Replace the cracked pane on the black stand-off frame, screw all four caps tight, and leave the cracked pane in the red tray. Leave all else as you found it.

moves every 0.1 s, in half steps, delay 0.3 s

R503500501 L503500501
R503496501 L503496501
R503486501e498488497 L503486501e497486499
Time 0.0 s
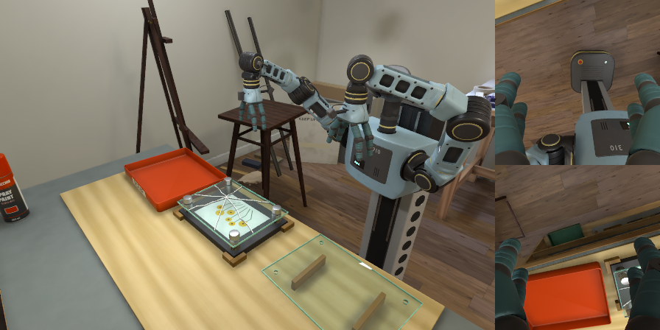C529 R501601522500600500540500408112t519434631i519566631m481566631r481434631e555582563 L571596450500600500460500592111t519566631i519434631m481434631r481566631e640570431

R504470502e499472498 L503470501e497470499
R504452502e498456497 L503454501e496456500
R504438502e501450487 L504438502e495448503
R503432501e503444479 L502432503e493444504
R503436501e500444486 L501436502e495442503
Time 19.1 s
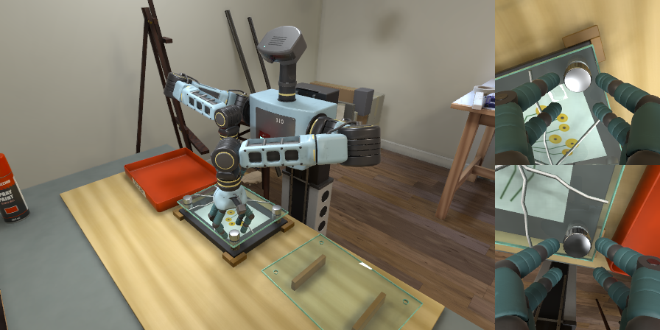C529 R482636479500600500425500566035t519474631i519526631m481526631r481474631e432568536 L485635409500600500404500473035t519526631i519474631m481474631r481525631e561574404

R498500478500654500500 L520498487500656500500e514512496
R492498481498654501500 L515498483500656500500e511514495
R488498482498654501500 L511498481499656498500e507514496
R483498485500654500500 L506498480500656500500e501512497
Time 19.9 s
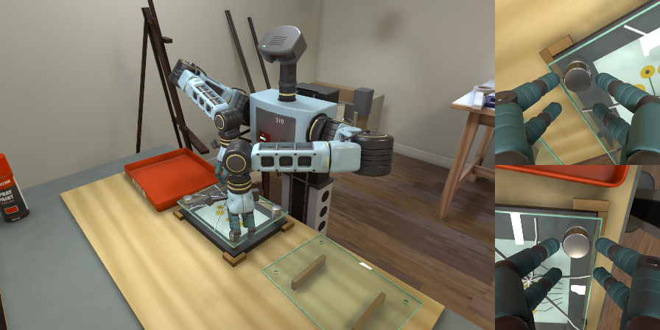C529 R482636472500600500577500564035t519474631i519526631m481526631r481474631e441557533 L491635405500600500490500599035t519526631i519474631m481474631r481525631e567579403

R478498510500654500500 L481498489500656500500e478506500
R482498512500628500500 L484500494498630501500e481502500
R488498510500582500500 L489498498498584501500
L496498500498542501500
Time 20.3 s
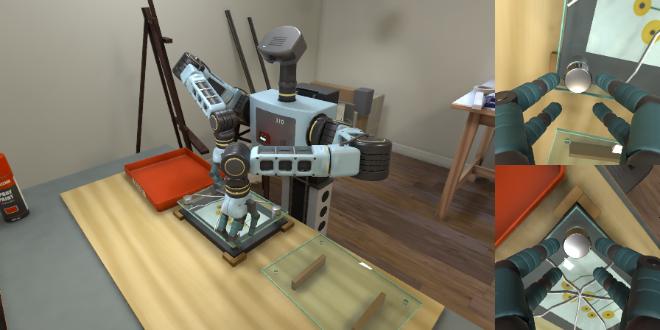C529 R478636471500600500599500484035t519474631i519526631m481526631r481474631e445551534 L489635401500600501569500572035t519526631i519474631m481474631r481525631e566581402

R499500503
hold
hold
hold
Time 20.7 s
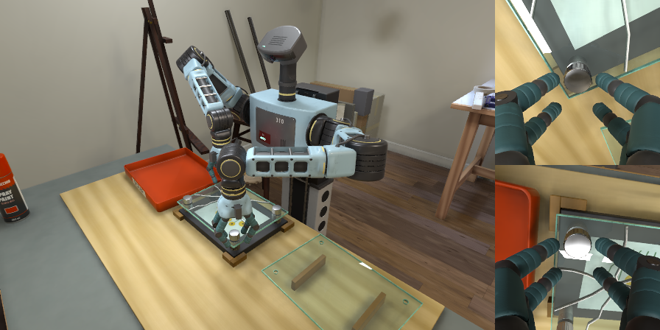C529 R475635472501600500575500434035t519474631i519526631m481526631r481474631e448547536 L487636400500600500597500523035t519526631i519474631m481474631r481525631e564581402

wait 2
R500500504499500503500t500510500i500490500m500495500r500510500 Lt500490500i500511500m500510500r500490500
L501500502500498500500t500496499i500506499m500506499r500494499
R499500503499498503500t500504500i500495500m500495500r500505500 Lt500497500i500503500m500503500r500497500
R501500502t500498500i500501500m500495500r500504500 L502500503500496500500t500501500m500504500r500496500
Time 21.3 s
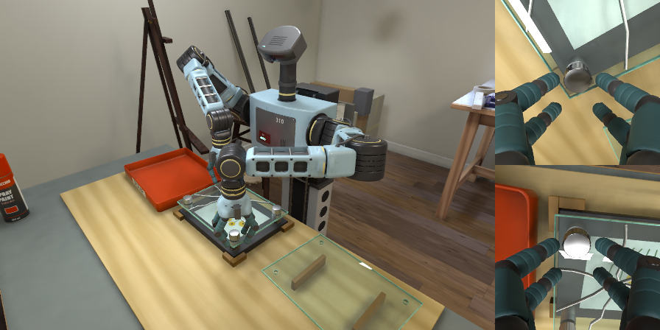C529 R475636472500600500574500433035t519475631i519525631m481525631r481474631e449547536 L487636400500600500598500521035t519526631i519474631m481474631r481525631e564581402

R501500502500494500500m500495500 L502500503500494500500
R503500501500488500500t500504499i500494498m500496499r500504499 L502498503500488500500t500501500
R504500500500470500500t500511497i500484495m500488495r500513495 L505498504500470500500t500496500i500506499m500504499r500496499
R509500499500446500500t500517494i500475490m500480490r500521490 L509498506500446500500t500490497i500516495m500513495r500487495
